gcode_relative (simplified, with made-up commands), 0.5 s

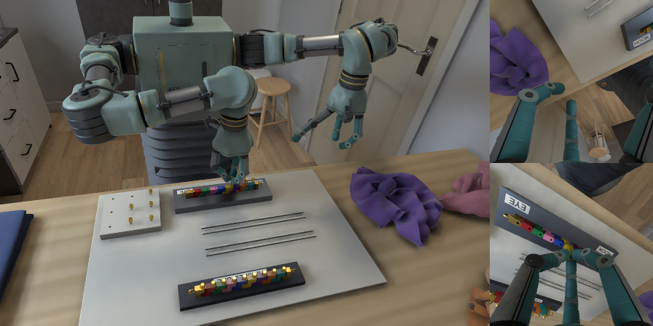R 423 66 82, 0 0 -100, 2 100 0, 4, tips 0 -11 146, 8 5 146, -9 5 146. L 427 335 162, 0 0 -100, -1 -100 0, 86, tips 0 111 126, 18 -10 146, -18 -10 147. Base. Camera 987 -84 584, -75 24 -62, 26 96 6

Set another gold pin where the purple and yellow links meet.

T1 G91 G1 X0.1 Y0.2 Z-10.7 A0.0 B0.0 C0.2 S0.0
T2 G91 G1 X0.0 Y0.0 Z0.0 A0.0 B0.0 C0.0 S86.0
